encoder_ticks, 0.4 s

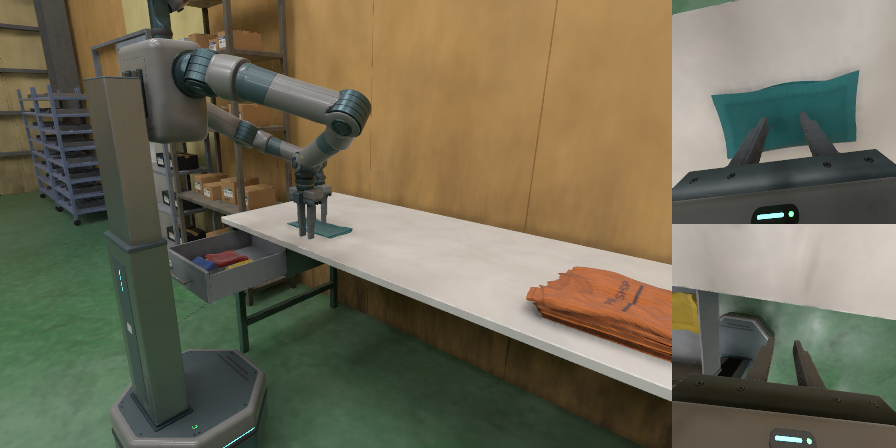R joints 64 62 -113 129 -132 65 78, 354 -324 903, 0 0 -100, 0 -100 0, 34. L joints 60 -4 -91 50 66 -72 57, 634 -76 844, -1 0 -100, 2 100 0, 59. Torso joints 921. Base. Camera -511 -1357 1356, 67 68 -30, 71 -70 -1
2777,2758,764,3511,551,2787,2938,34,2731,2002,1010,2612,2799,1230,2691,59,921,0,0,2048

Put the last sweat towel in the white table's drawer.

2777,2758,764,3510,551,2787,2937,34,2728,1992,1010,2585,2795,1241,2679,59,921,0,0,2048
